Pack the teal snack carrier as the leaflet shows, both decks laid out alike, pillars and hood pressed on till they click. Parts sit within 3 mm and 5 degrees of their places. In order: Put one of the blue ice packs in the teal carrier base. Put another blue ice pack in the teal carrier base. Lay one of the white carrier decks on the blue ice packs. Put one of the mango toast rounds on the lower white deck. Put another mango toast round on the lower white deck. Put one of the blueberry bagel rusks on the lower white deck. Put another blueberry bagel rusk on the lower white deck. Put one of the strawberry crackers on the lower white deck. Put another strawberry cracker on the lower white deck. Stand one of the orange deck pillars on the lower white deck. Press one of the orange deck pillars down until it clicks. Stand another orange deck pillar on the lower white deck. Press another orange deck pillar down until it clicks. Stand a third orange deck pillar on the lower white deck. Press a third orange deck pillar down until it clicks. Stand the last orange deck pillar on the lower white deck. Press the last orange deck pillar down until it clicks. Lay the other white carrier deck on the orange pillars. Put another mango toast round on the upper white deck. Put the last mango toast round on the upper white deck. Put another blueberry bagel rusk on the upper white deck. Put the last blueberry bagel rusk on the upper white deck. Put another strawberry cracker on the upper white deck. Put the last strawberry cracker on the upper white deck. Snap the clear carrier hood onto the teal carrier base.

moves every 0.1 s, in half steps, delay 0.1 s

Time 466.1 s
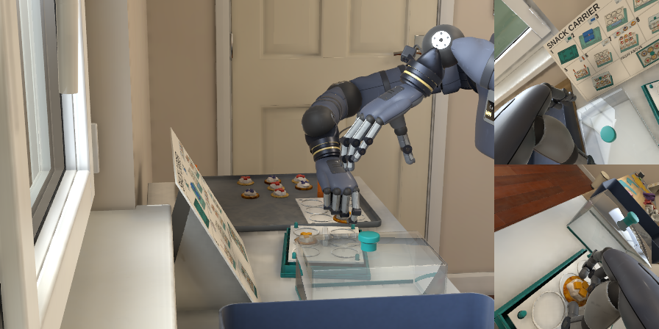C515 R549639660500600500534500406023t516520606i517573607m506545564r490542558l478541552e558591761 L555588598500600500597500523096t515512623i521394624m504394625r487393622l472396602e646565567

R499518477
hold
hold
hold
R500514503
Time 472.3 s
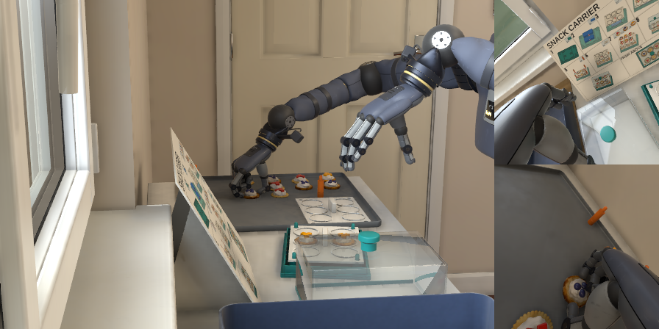C515 R500655761500600500414500449024t516519607i516573608m506544571r490540564l479539557e584586818 L555588599500600500597500523096t515512623i521394624m504394625r487393622l472396602e647565567

R502428493501504502500m500500497r500500497
R506416482500508500500m500500497r500500497l500501498
R512420455500508500500
R517434427500508500500m500500497r500501498l500501499
R520458406500508500500e468494472
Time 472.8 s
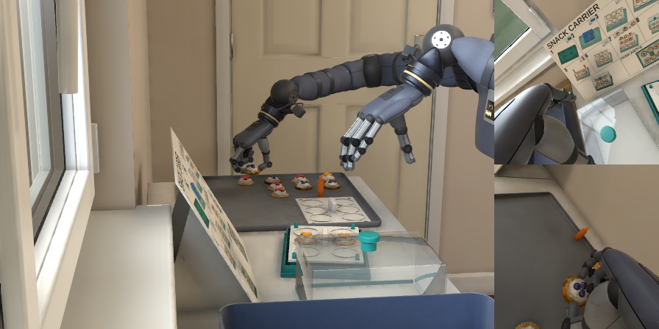C515 R502635754499600500412500453024t516519607i517573608m506544567r491540559l479540554e583581818 L555587599500600500597500523096t515512623i521394624m504394625r487393622l472396602e646565567

R520478398500508500500e458496460
R523494395500510500500m500501499r499501499l500501499
R525500394500510500500
R525502394500508500500
R525502394500508500500r500501499
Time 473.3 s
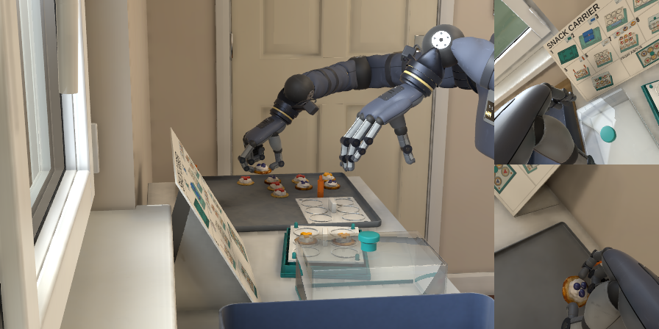C515 R508630726499600500408499461025t516519607i517573608m506544564r490541558l478541553e571583804 L555588599500600500597500523096t515512623i521394624m504394625r487393622l472396602e646565567

R525502394500508500500
R526500393500508500500e457504416
R525502394500510500500
R525502394500510500500
R526502393500508500500
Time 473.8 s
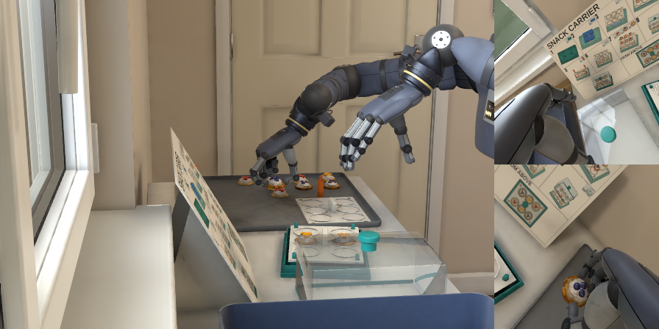C515 R515631697500600500405500469025t516519607i517573608m506545564r490542557l478541552e560586780 L555588599500600500597500523096t515512623i521394624m504394625r487393622l472396602e646565567

R525502394500508500500e479506399
R523502395500508500500e485500397
R525502394500510500500e492500393
R525502394500510500500e500498389
R525506394500508500500
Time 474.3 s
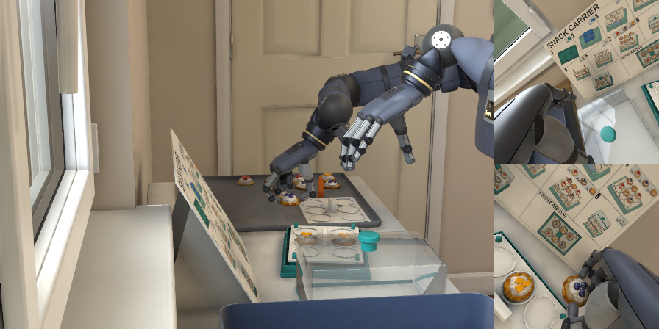C515 R523632668500600501402500478025t516519607i517573608m506545564r490542557l478541552e557586751 L555588599500600500597500523096t515512623i521394624m504394625r487393622l472396602e646565567

R525516397498508501500
R522530407498508501500
R515542434498508501500
R510546465
R504532489500502500500
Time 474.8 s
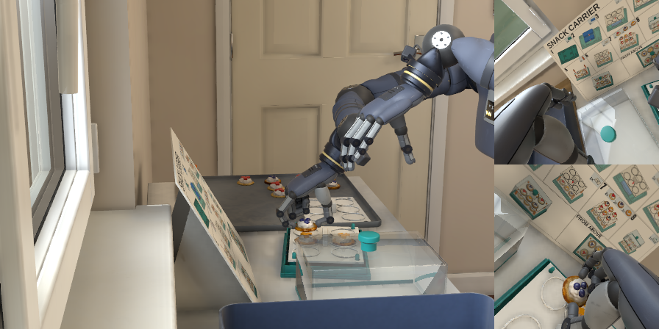C515 R528639645500600501401500485025t516519607i517573608m506545564r490542557l478541552e563591729 L555588598500600500597500523096t515512623i521394624m504394625r487393622l472396602e646565567

hold
hold
R500500500498500501500
hold
hold
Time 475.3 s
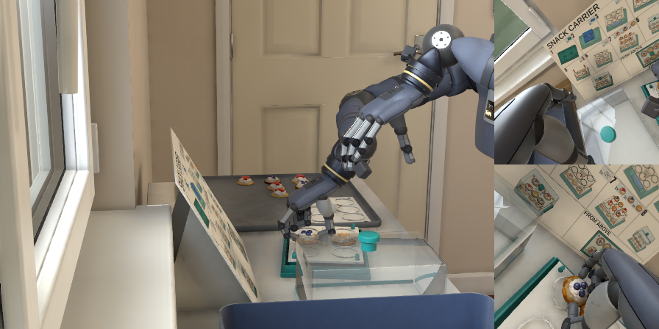C515 R528642644500600500401500486025t516519607i517573608m506545564r490542557l478541552e564592728 L555588599500600500597500523096t515512623i521394624m504394625r487393622l472396602e646565567

R499510498
R497522497
R499524498
R498520501i500497499e500502497
R500514500t500501500i500499500
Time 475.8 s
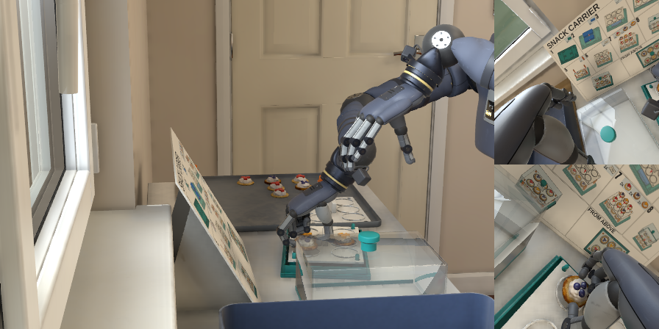C515 R528646643500600500401500486025t516519607i517573608m506545564r490542557l478541552e565593728 L555588598500600500597500523096t515512623i521394624m504394625r487393622l472396602e646565567

R500506500t500499500i500501500
Rt499498500i500502500
Rt499496502i500504500
Rt500497501i500505500m500500502r500499502l500499501
hold
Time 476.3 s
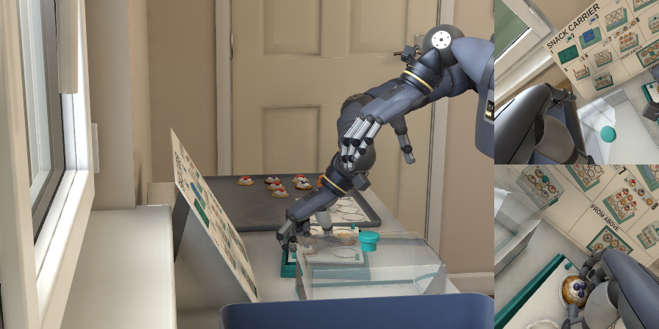C515 R528648643500600500401500486028t515517607i517575608m506545564r490542557l478541552e565593727 L555588598500600500597500523096t515512623i521394624m504394625r487393622l472396602e646565567

Rt499499500
hold
R501496502t499496503i499503504m500499502r500500502l501500502
R501474502m500499505r500499503l501499502
R500448506500502500500t500496504m500500506r500498503l501498503
